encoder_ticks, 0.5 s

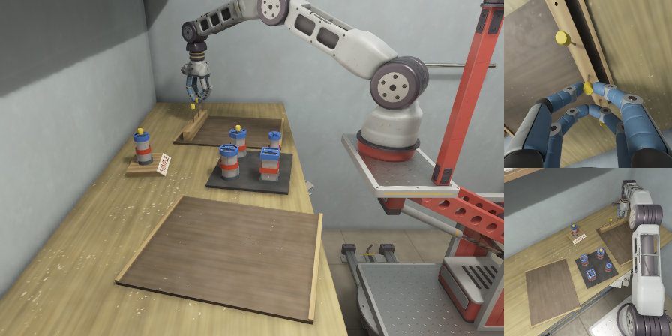R joints 36 61 51 0 69 -6, 875 -444 123, -1 0 -100, 87 -50 -1, 9, tips 19 -12 147, 18 14 147, -18 7 144, -18 -5 144. Torso joints 441. Base. Camera 672 915 531, -1 -88 -48, -100 0 1
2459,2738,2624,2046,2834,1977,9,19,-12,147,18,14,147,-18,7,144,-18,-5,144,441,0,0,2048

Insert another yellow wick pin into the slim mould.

2453,2645,2701,2046,2850,1982,0,19,0,142,18,-4,140,-18,-1,140,-18,4,140,441,0,0,2048
